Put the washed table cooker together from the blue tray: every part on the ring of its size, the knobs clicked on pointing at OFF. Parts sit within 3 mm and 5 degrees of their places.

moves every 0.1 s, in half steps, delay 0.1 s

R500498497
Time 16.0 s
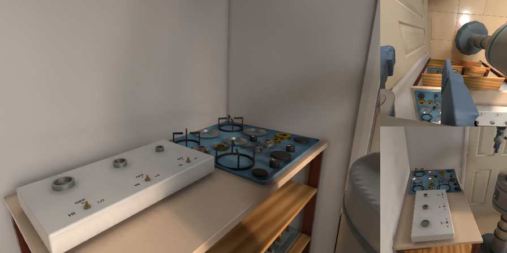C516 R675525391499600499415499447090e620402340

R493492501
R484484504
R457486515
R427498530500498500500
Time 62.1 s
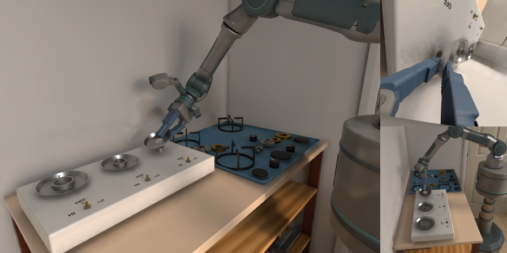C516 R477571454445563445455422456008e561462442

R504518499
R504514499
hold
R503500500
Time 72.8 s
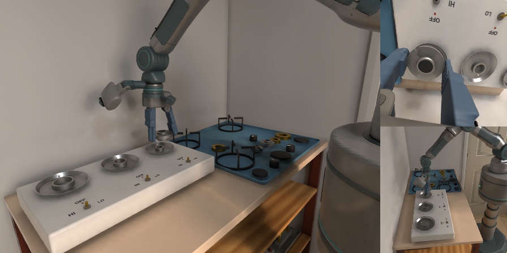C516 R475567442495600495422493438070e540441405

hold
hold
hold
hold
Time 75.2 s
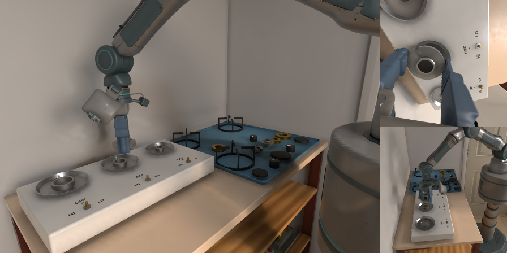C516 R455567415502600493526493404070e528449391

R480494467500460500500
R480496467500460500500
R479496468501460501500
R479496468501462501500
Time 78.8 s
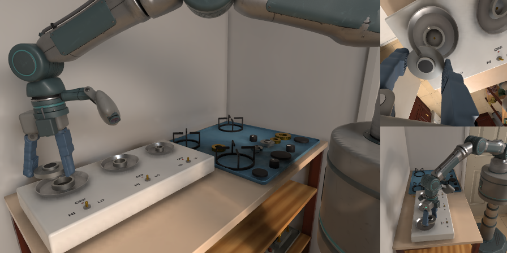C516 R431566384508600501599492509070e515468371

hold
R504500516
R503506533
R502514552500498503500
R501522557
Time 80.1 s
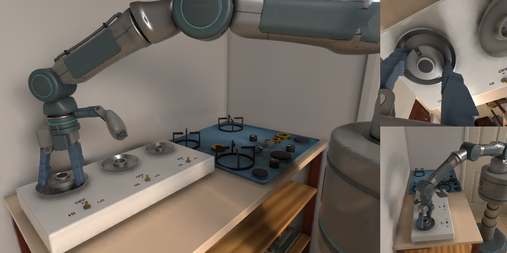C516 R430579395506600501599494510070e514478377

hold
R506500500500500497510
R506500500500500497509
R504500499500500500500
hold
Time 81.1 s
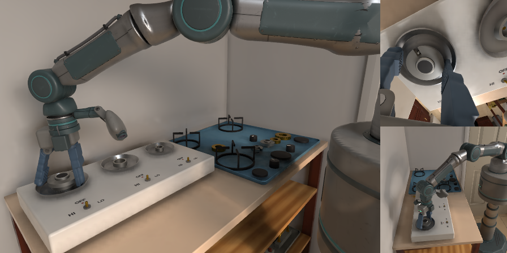C516 R430579395507600501599493510079e513480377

R511466500
R513438502
R517424504500502500500
R535436517500510500500
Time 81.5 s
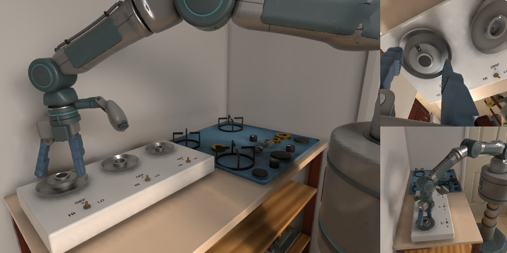C516 R432569396507600501599493509079e516470377

R558464531500518500500
R583488546500524500500
R597500552500528500500
R601506554500530500500
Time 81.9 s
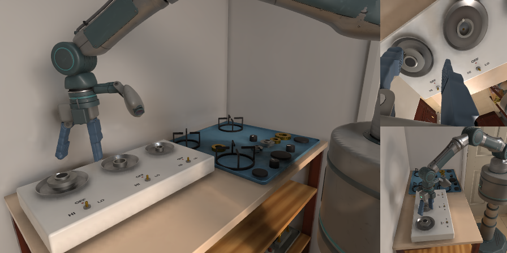C516 R447565404506600500600494493079e523453382

R600506555500532500488
R600506555500532500500
R601506556499530499500
R603506555499530499500
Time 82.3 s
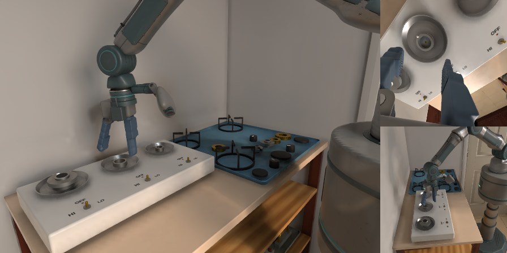C516 R465567414505600499596495473072e530443388

R601506556500530500500
R601506554501530499500
R601506554501530499500
R600506555501530499500
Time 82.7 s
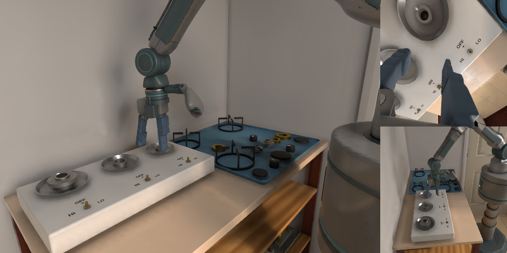C516 R488569427505600497587495451067e542434397

R601506556500530500500
R601508556500530500500
R600506555500530500500
R600506555501530499500
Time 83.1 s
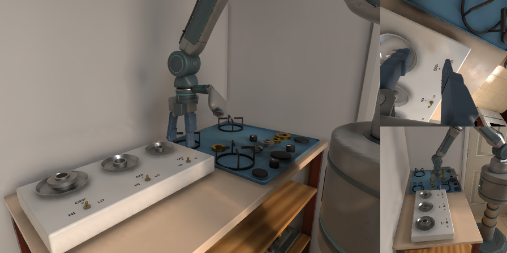C516 R509571439503600496574495433067e552430406

R603506555501530499500
R603508555501530499500
R601508556501530499500
R600508555501530499500
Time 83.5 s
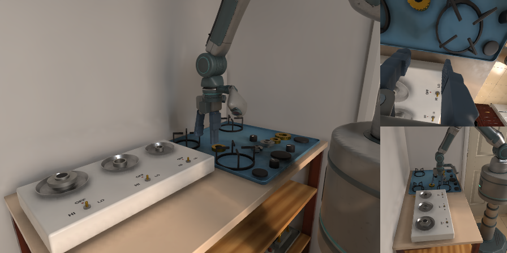C516 R529573451503600496557495418067e562428414

R600506555501530499500
R601506554501532499500
R601508554501532499500
R600510555501530499500
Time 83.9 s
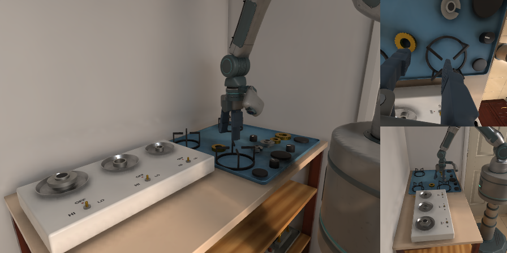C516 R550575462502600496537496407067e574428423

R600512555501530499500
R600514555501530499500
R598516554501530499500
R594520552501528499500
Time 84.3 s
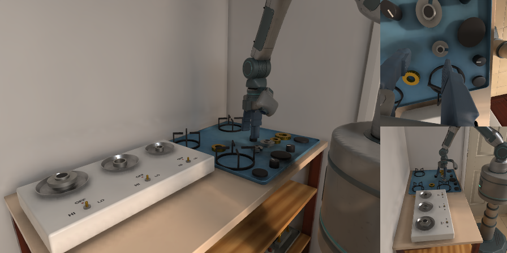C516 R570578474501600496516496401067e586431431

R589520549501526499500
R568514538503520500500
R543508523503514500500
R519502509
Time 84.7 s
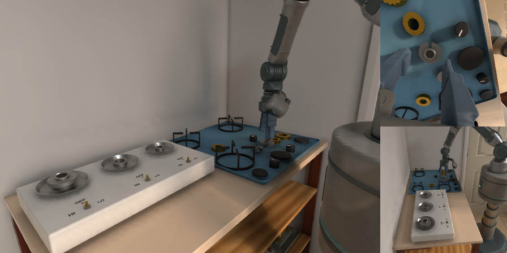C516 R585582482499600496501496400067e595435437

hold
hold
hold
hold
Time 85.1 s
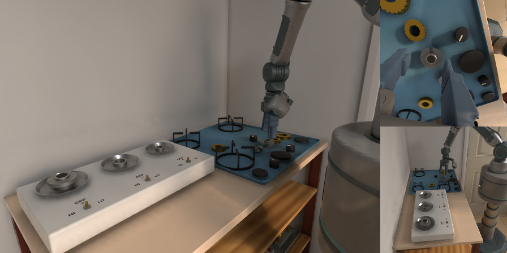C516 R586582483500600497500497400067e596435438

hold
R496498496
hold
R496498496
hold
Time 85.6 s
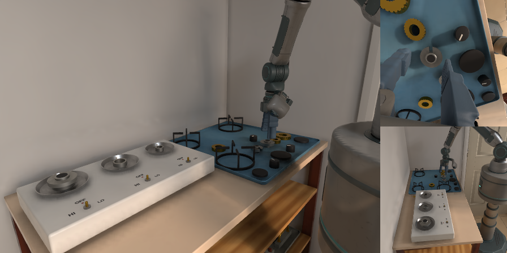C516 R585582483500600497500497400067e595435437

hold
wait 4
R499514499
R497530497
R497544497
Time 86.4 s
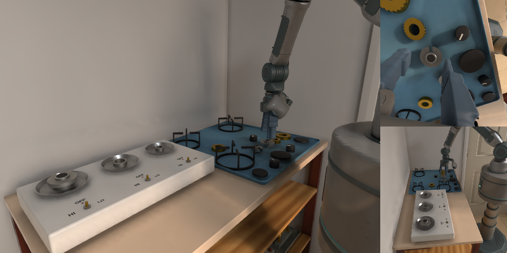C516 R585584482500600497500497400067e595438439

R496542498500502500500
R499532499
R500518497
R500508497
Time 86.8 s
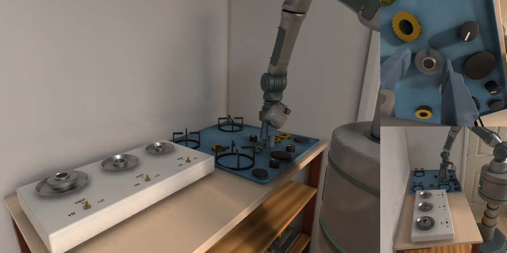C516 R585593483500600496499496400067e594443443

hold
R500500497
R500498497500500500487
hold
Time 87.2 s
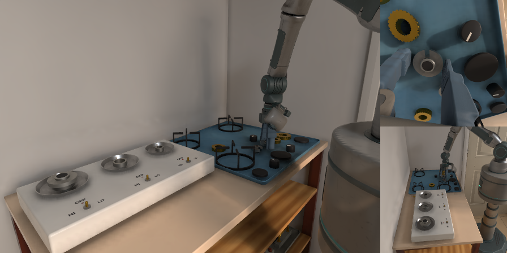C516 R585594482500600496499496400067e594444443

hold
hold
hold
hold
R497482497501498499496
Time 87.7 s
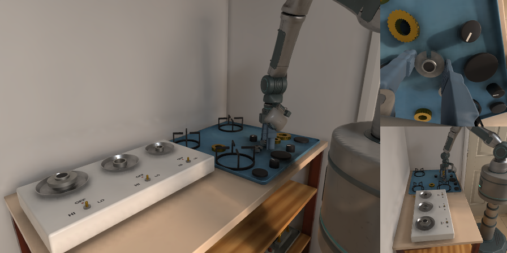C516 R585594482500600496499496400057e594444443

R496466496
R489458491500496500500
R482458487500492500500
R467460482500484500500
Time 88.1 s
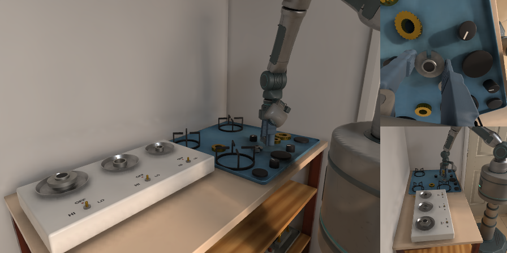C516 R584589482500600497501497400057e593440440

R453460475500476500500
R435462465500470500500
R422462457500464500500
R416464453500460500500
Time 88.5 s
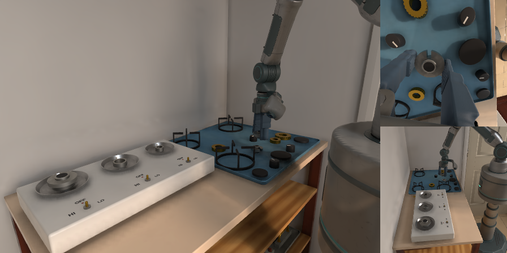C516 R572580476501600497520497402057e585432432

R416466453500460500500
R417472454499460501500
R417478454499460501500
R417484454499460501500
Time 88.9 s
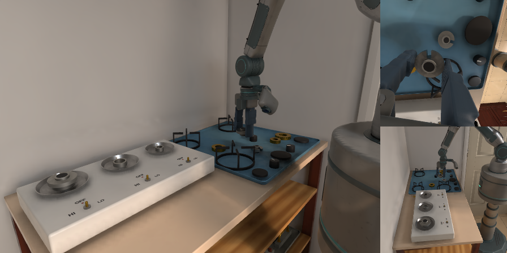C516 R555574467502600497548496412057e576428424

R417488454500460500500
R418490456500460500500
R418490456499460501500
R417490454499460501500
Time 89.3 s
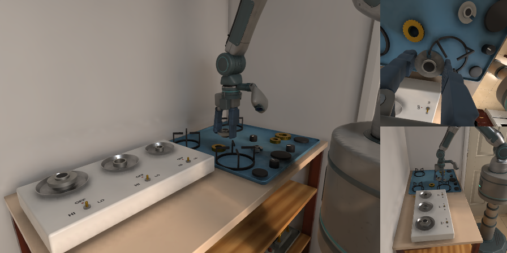C516 R538572458504600498571496430057e566428417

R417490454500460503500
R420490454501460501500
R420490454501460501500
R418490456499460501500
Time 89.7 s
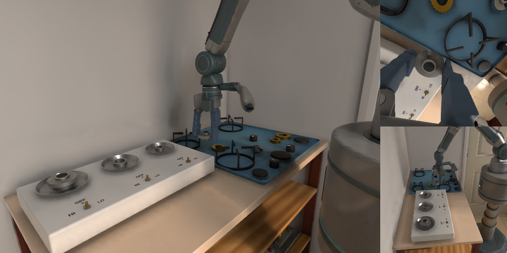C516 R520570449504600499589496454057e557428410

R418490456499460501500
R418490456499460501500
R420490454501460501500
R421490456501460501500
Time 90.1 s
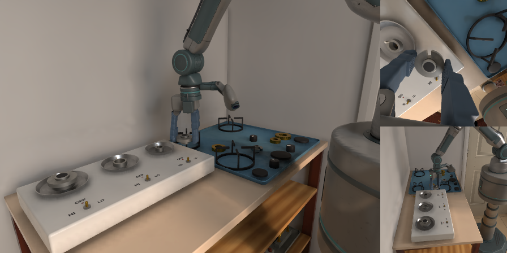C516 R505569441504600499597496478057e550430405

R421490456499460501500
R420488457499460501500
R420490457500460503500
R418490456500460503500
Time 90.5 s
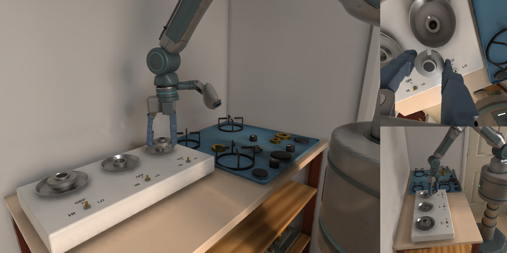C516 R485568430505600500599495511057e540435397

R421490456501460501500
R421490456501462501500
R427490459499464501500
R443490468499472501500
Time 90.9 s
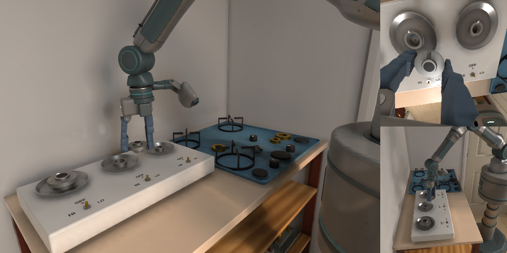C516 R470567422504600502593496536057e535440392

R465492480500480503500
R485494489
hold
hold
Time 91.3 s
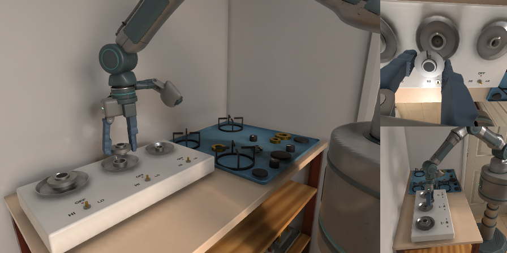C516 R461566418503600502587496550057e531443389

R503496500500500500500
R503496500
hold
hold
hold
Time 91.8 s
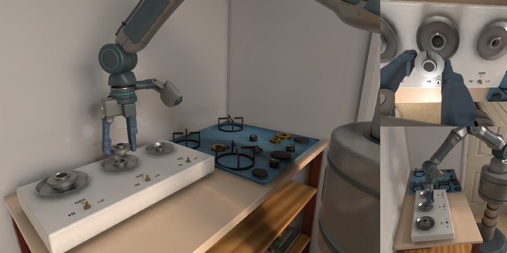C516 R461566418503600502587496550057e531443389

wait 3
R506496500
hold
R506496500
hold
hold
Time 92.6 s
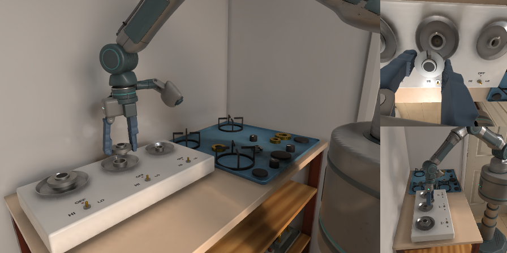C516 R462566418503600502587496550057e531443389

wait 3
R495502513
R488508528
R481518542
R478524544500498500500
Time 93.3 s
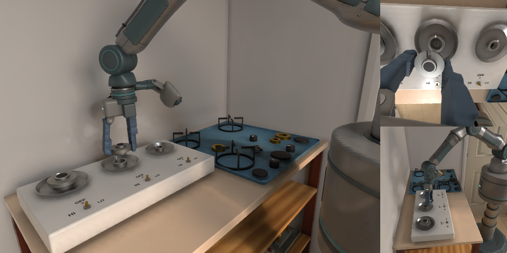C516 R460567421503600502587496550057e530446391

R486532529
R497534511
R503530500
R503522497
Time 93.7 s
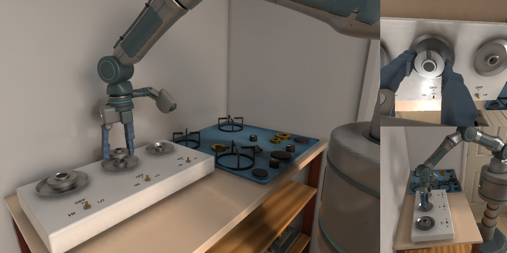C516 R457574427504600502586496550057e526455395

R504520499
R503516500
R503508500
hold
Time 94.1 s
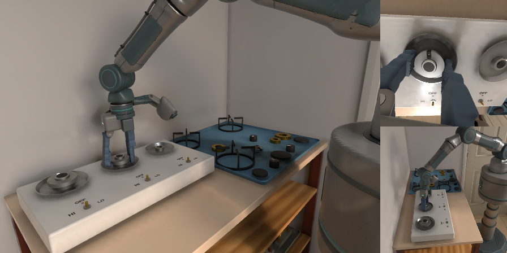C516 R457578427503600502586497551057e526457395

hold
R504502499500500500510
R504502499500500500509
hold
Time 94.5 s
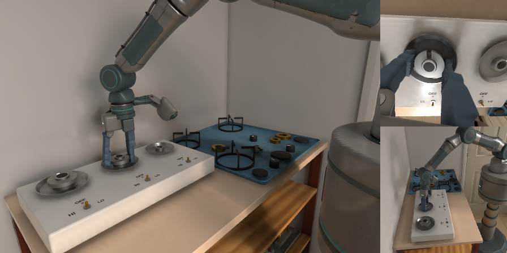C516 R457579427502600502586497551060e526457395

hold
hold
hold
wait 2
R507484502
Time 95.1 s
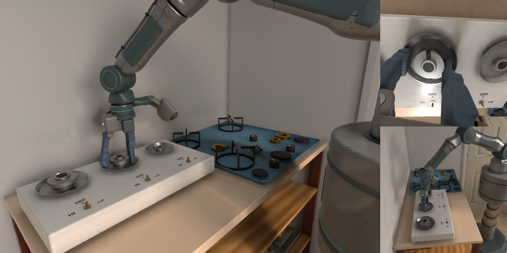C516 R457579427503600502586497551066e526457395

R508466503
R511440503500502500500
R515426505
R536438513500506500500
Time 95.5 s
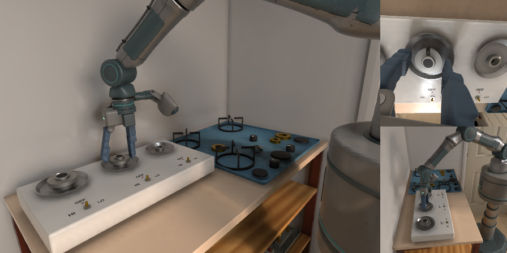C516 R458571428503600502587497550066e529450395

R563466524500508500500
R586492535500512500500
R600504541500514500500
R607510540500516500500
